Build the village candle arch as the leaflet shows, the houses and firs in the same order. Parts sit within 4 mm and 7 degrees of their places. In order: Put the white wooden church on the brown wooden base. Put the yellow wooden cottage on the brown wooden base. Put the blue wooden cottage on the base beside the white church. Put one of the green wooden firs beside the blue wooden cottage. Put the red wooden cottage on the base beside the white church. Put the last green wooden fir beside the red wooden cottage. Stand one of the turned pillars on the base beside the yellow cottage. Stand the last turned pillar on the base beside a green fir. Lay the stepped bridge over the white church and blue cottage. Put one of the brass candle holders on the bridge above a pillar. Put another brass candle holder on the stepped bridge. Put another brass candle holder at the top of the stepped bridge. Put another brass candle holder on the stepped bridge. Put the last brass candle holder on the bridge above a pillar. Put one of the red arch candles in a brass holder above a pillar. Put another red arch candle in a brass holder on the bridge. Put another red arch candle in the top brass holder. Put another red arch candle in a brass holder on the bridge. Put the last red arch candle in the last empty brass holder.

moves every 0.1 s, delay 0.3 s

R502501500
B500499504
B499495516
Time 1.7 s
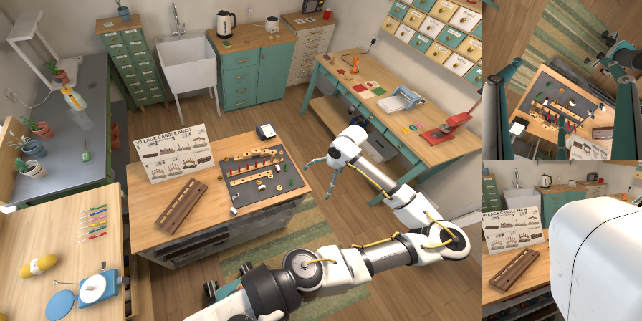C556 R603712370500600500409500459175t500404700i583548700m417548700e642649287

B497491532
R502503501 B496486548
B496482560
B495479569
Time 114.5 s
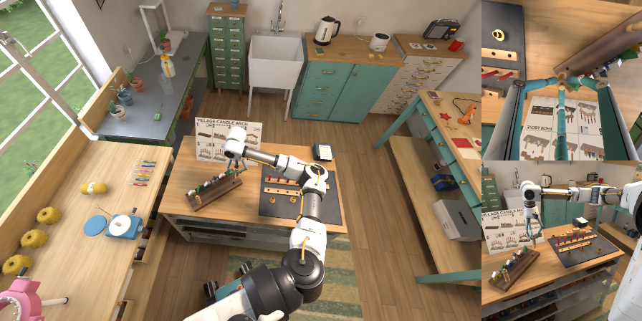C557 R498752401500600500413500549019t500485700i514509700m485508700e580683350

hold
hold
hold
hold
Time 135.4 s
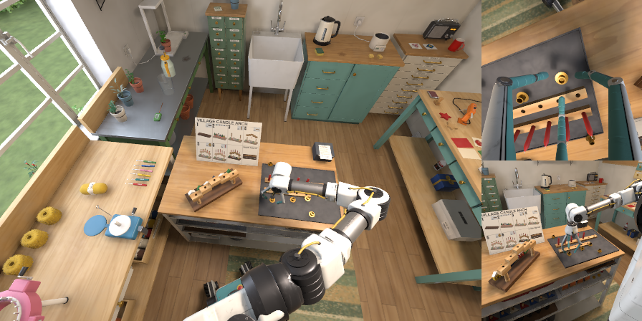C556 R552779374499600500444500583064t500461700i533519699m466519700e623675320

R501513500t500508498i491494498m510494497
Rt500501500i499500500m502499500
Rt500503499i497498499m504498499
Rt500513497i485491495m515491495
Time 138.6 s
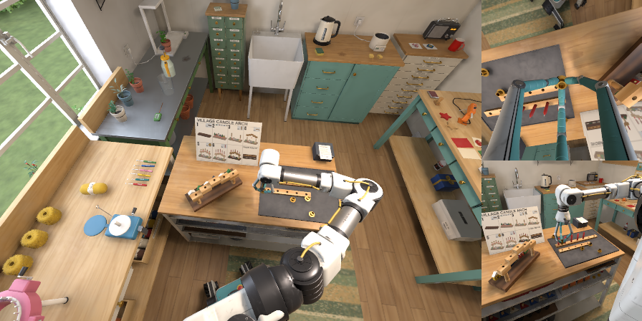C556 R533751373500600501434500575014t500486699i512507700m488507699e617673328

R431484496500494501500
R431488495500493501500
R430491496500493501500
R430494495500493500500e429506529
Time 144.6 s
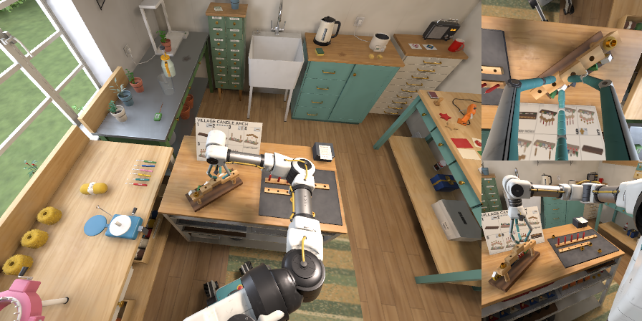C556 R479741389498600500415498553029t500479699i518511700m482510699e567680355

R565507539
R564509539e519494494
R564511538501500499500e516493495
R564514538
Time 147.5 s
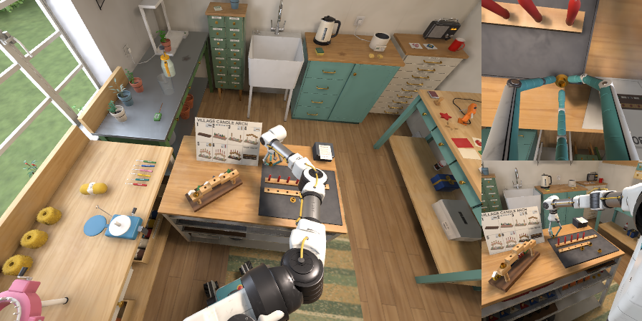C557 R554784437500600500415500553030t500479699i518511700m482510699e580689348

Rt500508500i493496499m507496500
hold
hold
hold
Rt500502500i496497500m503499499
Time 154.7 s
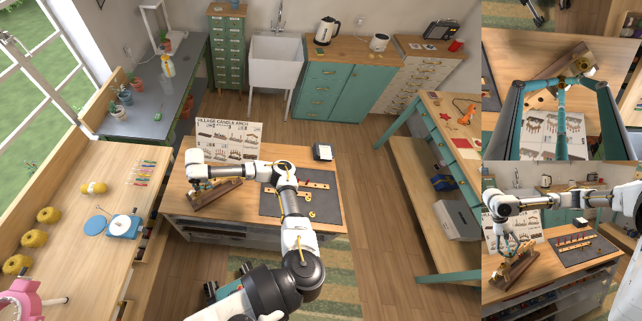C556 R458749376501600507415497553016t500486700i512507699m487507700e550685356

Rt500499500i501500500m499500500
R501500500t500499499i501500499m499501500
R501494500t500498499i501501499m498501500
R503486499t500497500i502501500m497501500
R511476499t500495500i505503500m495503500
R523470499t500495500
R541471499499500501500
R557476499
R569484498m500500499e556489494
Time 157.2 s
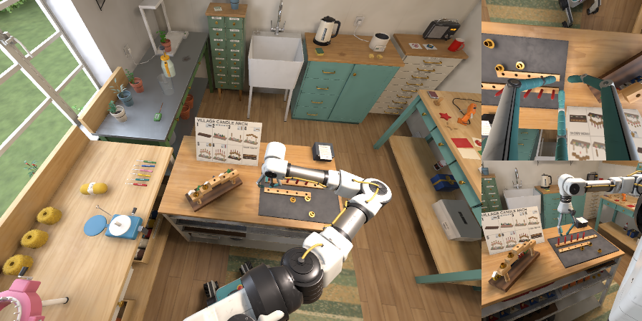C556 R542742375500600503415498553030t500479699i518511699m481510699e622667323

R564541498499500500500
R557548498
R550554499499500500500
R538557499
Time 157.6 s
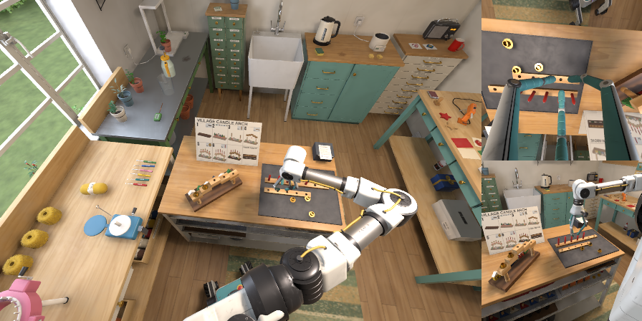C556 R563750375499600502415498553030t500479699i518511699m481510699e631660310

R527556499
R516548499
R509538499500500499500
R504524500
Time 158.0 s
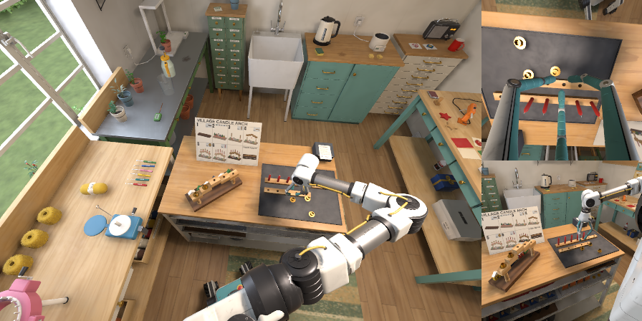C556 R578763375499600501415499553030t500479699i518511699m481510699e633658306

hold
R501505499500500500500
hold
hold
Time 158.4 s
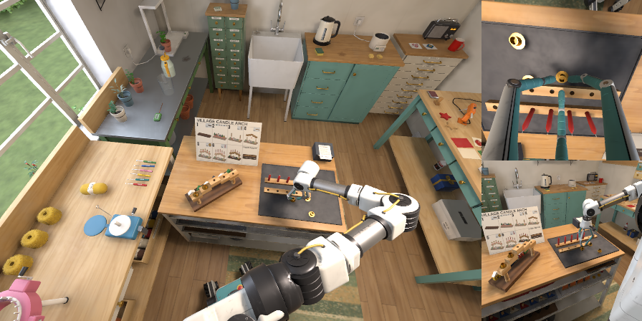C556 R583779375500600500415500553030t500479699i518511699m481510699e632662308

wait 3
R501501500
hold
R500501501
hold
hold
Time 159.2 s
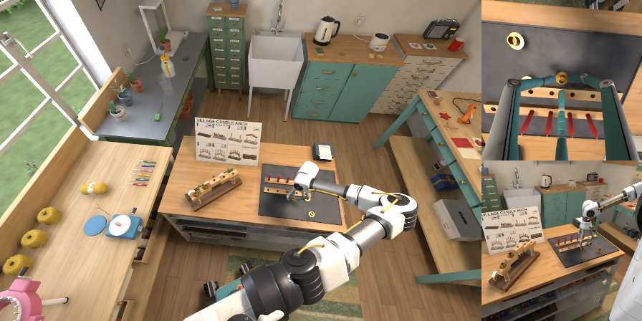C556 R583780375500600500415500553030t500479699i518511699m481510699e632662308

R501501499
hold
R501504498
R501509497
R501514497
R501517497
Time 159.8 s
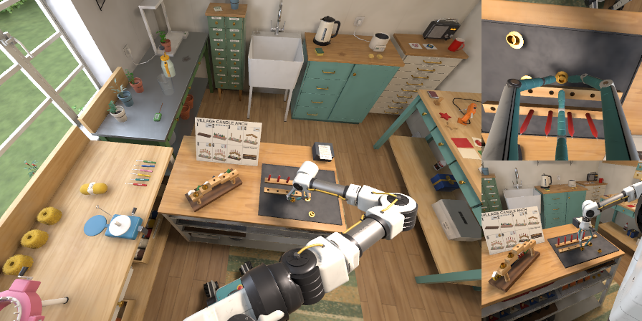C556 R583780375500600500415500553030t500479699i518511699m481510699e632662308

R501515498
R501510499501500500500
hold
hold
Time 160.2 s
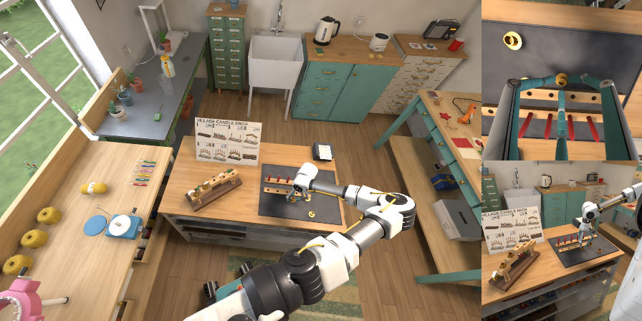C556 R583782374500600500415500553030t500479699i518511699m481510699e631664309

hold
Rt500508500i493496500m507496500
hold
hold
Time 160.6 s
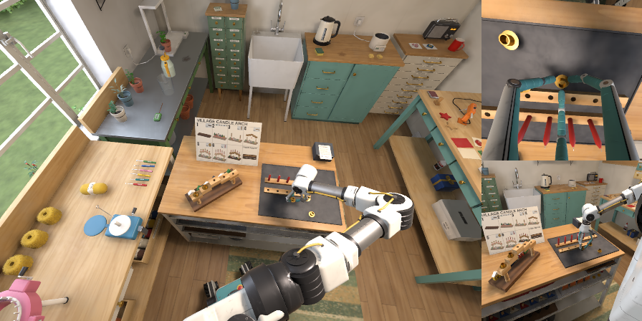C556 R583785374500600500415500553030t500479699i518511699m481510699e631664310

Rt500502500i498498500
Rt500503500i496497500m503499500
Rt500504500i495496500m505499500
Rt500505500i494495499m506498500
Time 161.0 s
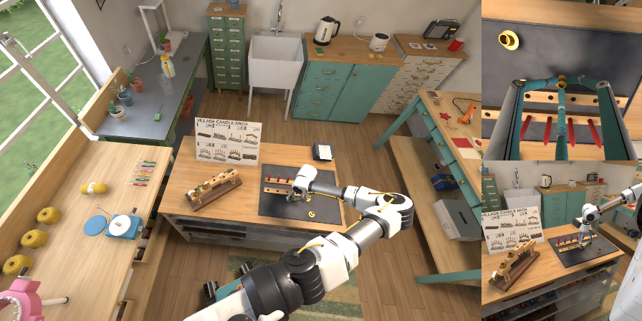C556 R583785374500600500415500553017t500485700i513508700m487507699e631664310

Rt500506499i493494498m507497499
Rt500506498i492494496m507497498
Rt500506497i490494495m508496496
hold
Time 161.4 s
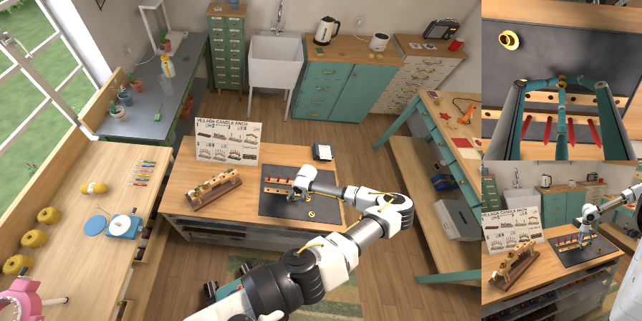C556 R583785374500600500415500553016t500486700i513507701m488507700e631664310

hold
hold
hold
R501494499
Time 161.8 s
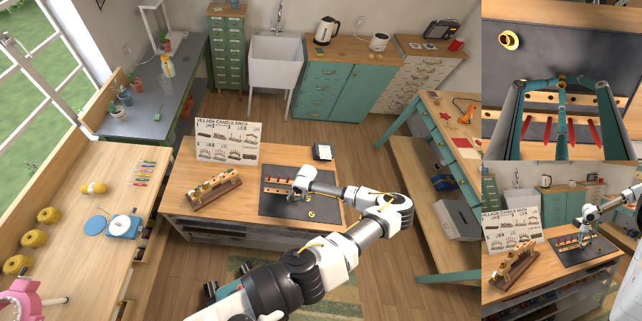C556 R583785374500600500415500553014t500487700i512506700m489507700e631664309

R500484499
R499469499
R496456500
R489445501
R482438501
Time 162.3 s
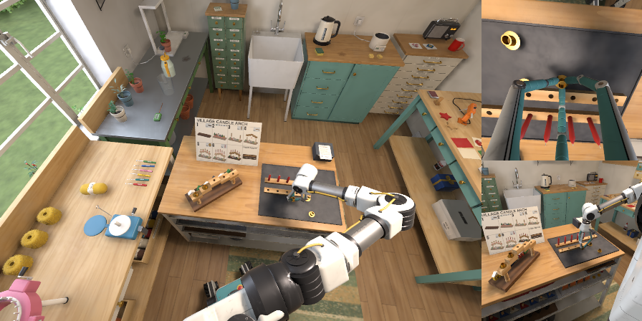C556 R583783374500600500415500553014t500487699i512506700m489507700e631664309

R471435502
R463437503
R454443503499500500500
R446449504
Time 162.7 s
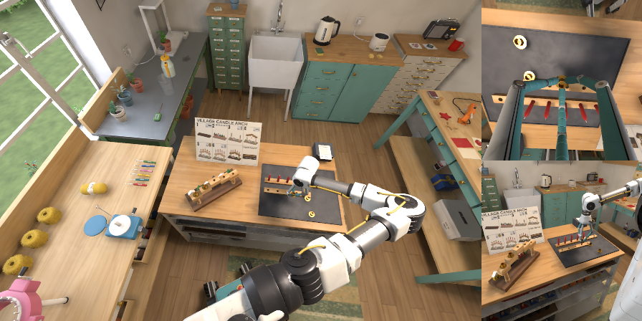C556 R579765375500600501415499553014t500487699i512506700m489507700e633659306

R440457505e476521541
R435463506e469522547
R432470506e462521552
R429474506e455522555
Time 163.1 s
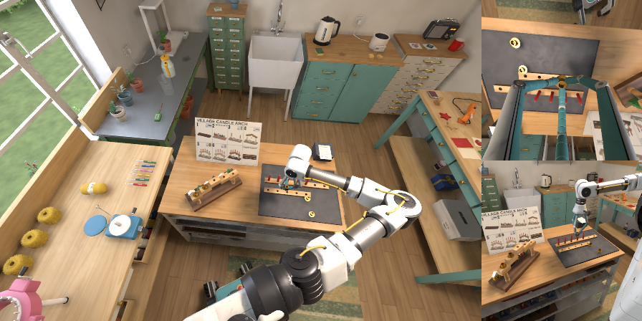C556 R564747376500600500415500553014t500487699i512506700m489507700e631660309

R428480506e450521555
R427483506e445519554
R426487506e441516552
R426490507
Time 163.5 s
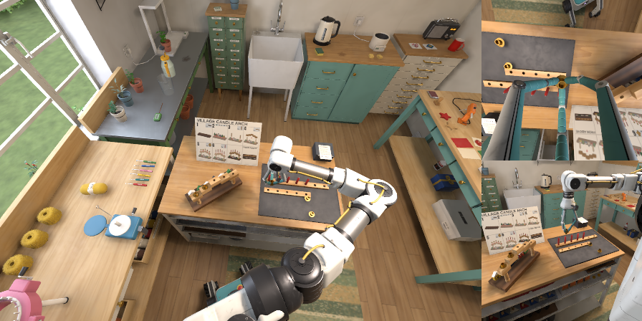C556 R542737378500600500415500553014t500487699i512506700m489507700e622666323

R425494506
R425496506
R425498506
R425499506
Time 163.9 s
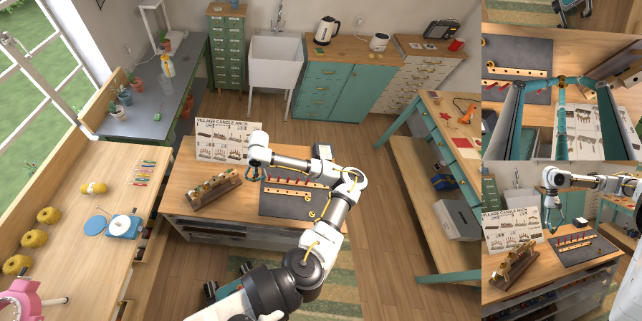C556 R519732380500600500415500553014t500487699i512506700m489507700e606671338

R426501506
R427504506
R433508505
R441512505e437504512
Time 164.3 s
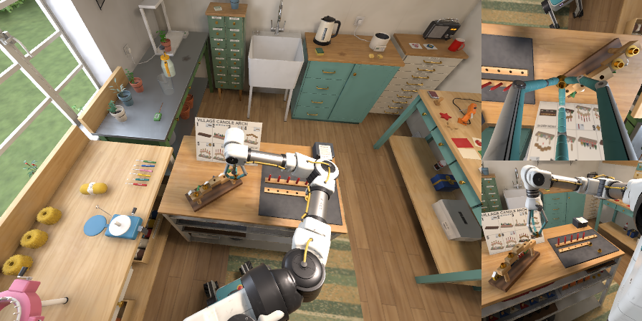C556 R495731382500600499415501553014t500487699i512506700m489507700e585674350

R458515503
R475517502
R490514500
hold
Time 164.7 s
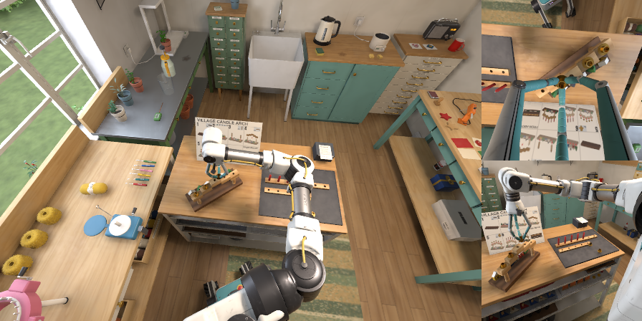C557 R476733384501600499415501553014t500487699i512506700m489507700e565677356

hold
hold
hold
hold
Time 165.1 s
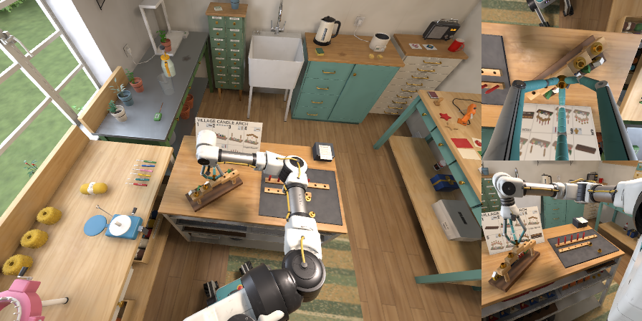C556 R470738385500600500415500553014t500487699i512506700m489507700e559678356

hold
hold
R502500499
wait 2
R502501499
R502503499501500500500
R502505499
R502506499
R502506499
R502507499
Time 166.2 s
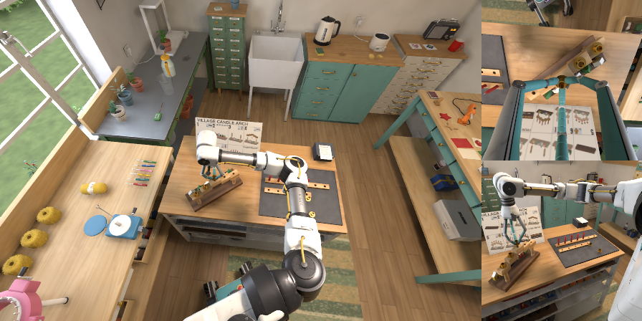C556 R470738385500600500415500553014t500487699i512506700m489507700e560678356

R502508499
R502509499
R502509499
R502508499
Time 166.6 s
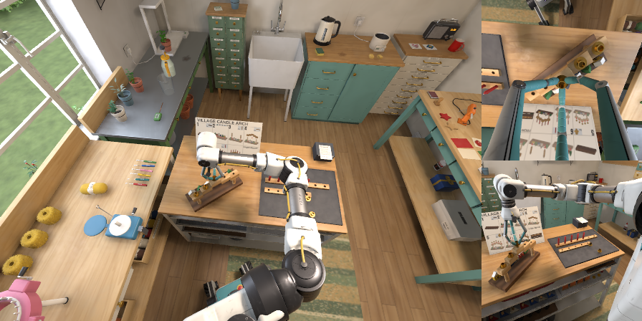C556 R470740385500600501415500553014t500487699i512506700m489507700e560679356

R502508499
hold
hold
hold
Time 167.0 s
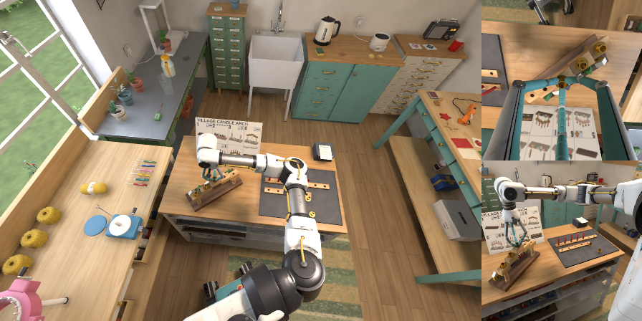C556 R470742385500600501415500553014t500487699i512506700m489507700e560680356

hold
Rt500501500i499500500m500499500
Rt500500501i499500500m500499500
Rt500499500i501500500m499500500
R501500499t500499500i501500500m499501500
R501494499t500498499i502501500m498501500
R503486499t500497500m498502500
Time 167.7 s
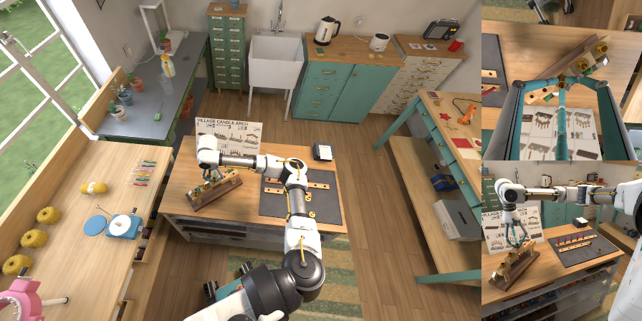C556 R470743385500600501415500553016t500486700i513507700m488508700e560681356

R512475497t500494500i504503500m495503500
R525470494t500495500
R544471489m497501500
R559478485
R570485482e557488487
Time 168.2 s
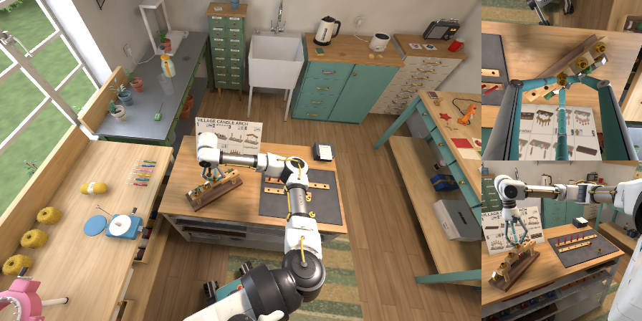C556 R471740384500600501415500553024t500482700i516508700m485510700e561680356

R575491481
R576496481
R576499481
R576501481
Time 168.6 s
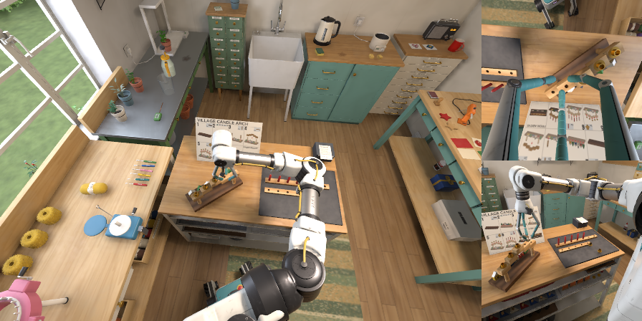C556 R489731380500600501415499553030t500479700i519510700m482511700e576676354

R576502481
R576504480
R576505481
R576506481
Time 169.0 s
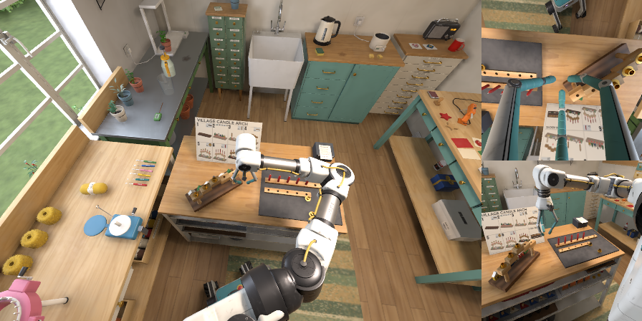C556 R512731375500600501415499553030t500479700i519510700m482511700e598673344

R576508481
R575509481
R575511481
R574514481
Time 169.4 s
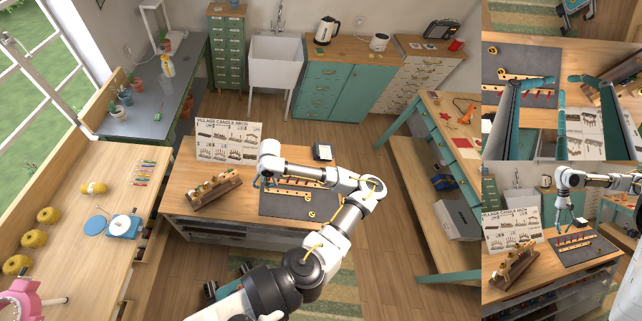C556 R535732369500600501415499553030t500479700i519510700m482511700e617667329

R574517482
R574520482
R573523482e516475451
R571528482e513479454
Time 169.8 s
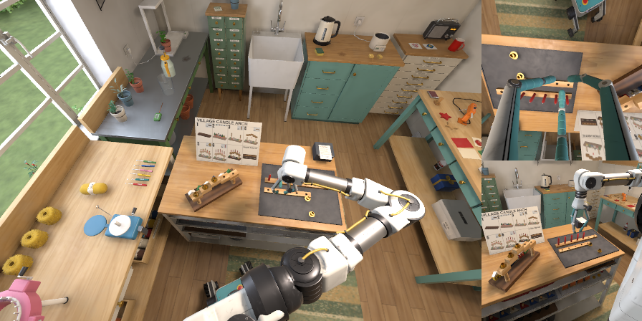C556 R558735364500600501415499553030t500479700i519510700m482511700e632658309

R569533483
R565540484
R561546485
R554553486
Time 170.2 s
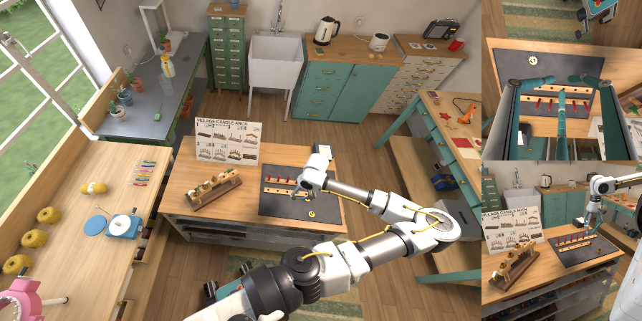C556 R580743359500600501415499553030t500479700i519510700m482511700e639648290

R547559488
R536561490
R526560493
R515551496
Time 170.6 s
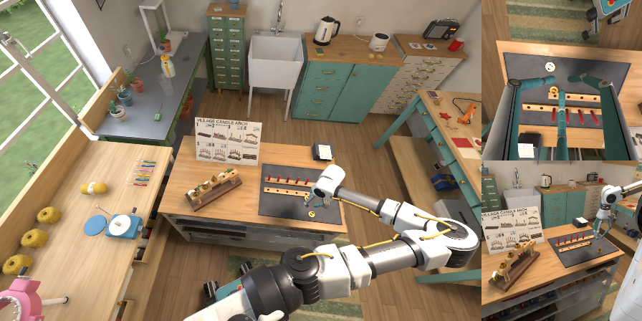C556 R597754355499600500415499553030t500479700i519510700m482511700e640643281

R508541497
R504526498
R502513498500500500500
R501505499
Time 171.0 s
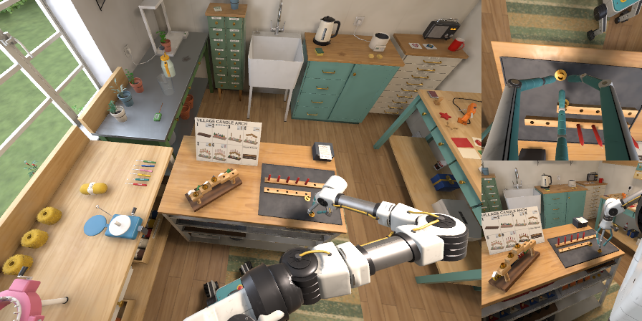C556 R606774352500600500415500553030t500479700i519510700m482511700e640644285

R501502499
hold
hold
hold
hold
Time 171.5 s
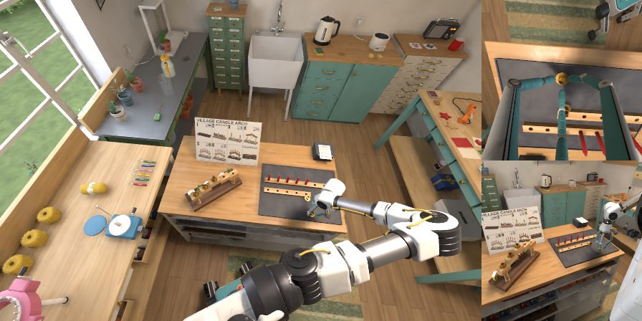C556 R607779352500600500415500553030t500479700i519510700m482511700e639646288

R500501499
R499501500
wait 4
R501507499
R502513499
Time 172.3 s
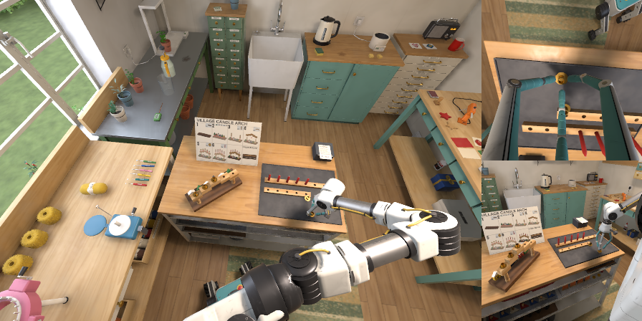C556 R607779352500600500415500553030t500479700i519510700m482511700e639647288

R502518499
R502517499
R501513499
hold
hold
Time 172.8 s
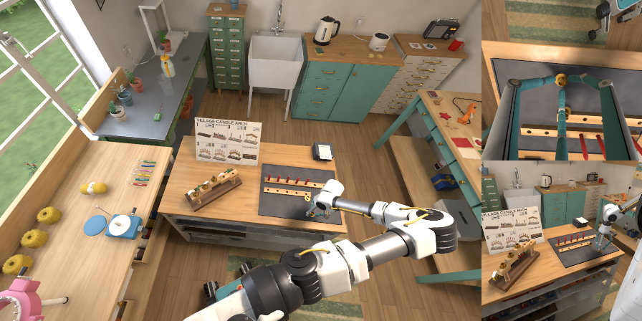C556 R607782352500600500415500553030t500479700i519510700m482511700e639648290

hold
hold
Rt500508500i493496500m507496500
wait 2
Rt500502500
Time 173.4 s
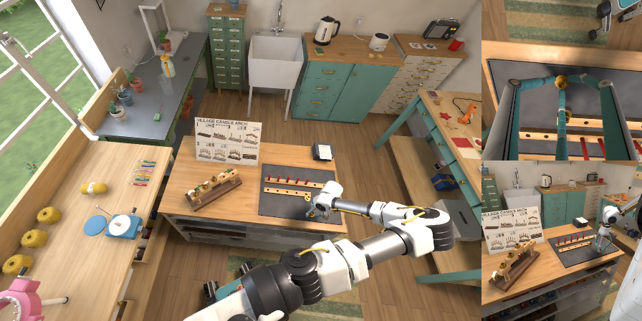C556 R607785352500600500415500553030t500479700i519510700m482511700e638649291

Rt500503500i497499499m502498499
Rt500504499i495499497m503497498
Rt500505498i494498496m504496497
Ri493497496m505495497
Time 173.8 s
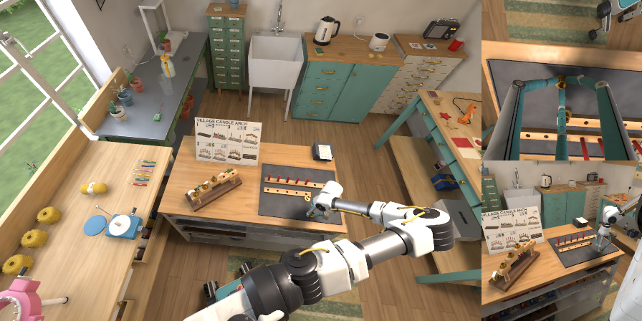C556 R607785352500600500415500553017t500486700i513507700m488508700e638649291

Rm506495497
Ri494495499m508495498
hold
hold
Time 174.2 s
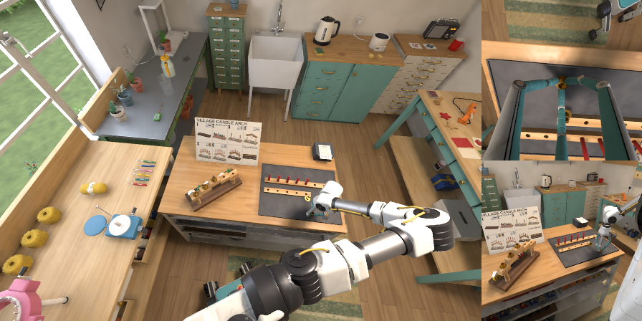C556 R607785352500600500415500553015t500487699i511508698m487507699e638649291

hold
R501493500500501500500e501504497
R500484500e502499493
R498469500500504500500
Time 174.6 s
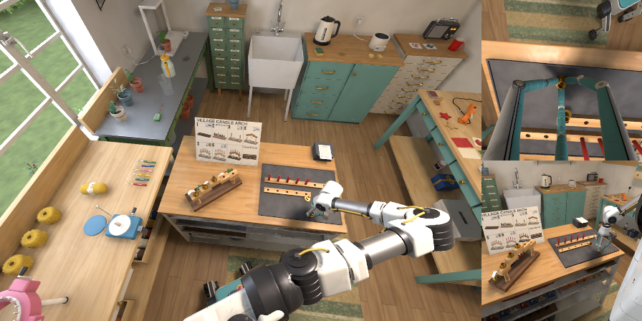C556 R607785352500600500415500553015t500486699i512507699m488506699e638649291

R494457501500506500500
R486446504500509500500
R476440508500510500500
R464440511499511500500
